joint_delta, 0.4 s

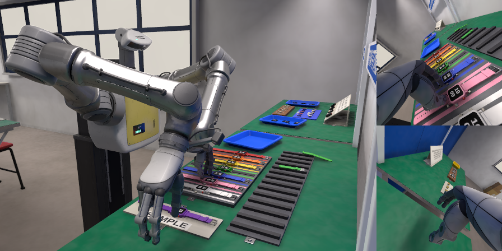R joints 116 83 -124 95 -98 88 -63, 554 -513 108, 0 0 -100, 0 -100 0, 77, tips 11 4 134, 26 98 136, 7 98 136, -11 43 71. L joints 118 4 -110 81 -61 99 -7, 433 -72 25, 0 15 -99, -2 -99 -15, 25, tips 16 -31 133, 25 -73 136, 7 -73 135, -11 -44 71. Torso joints 570. Base. Camera 851 -956 444, -47 85 -24, 88 48 -1

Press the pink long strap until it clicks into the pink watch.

R504504500504499503500501t501501500i500500500m500500500r500501500 L504513500494523523510509t498508503i500500500m500500500r500500500 B500500500
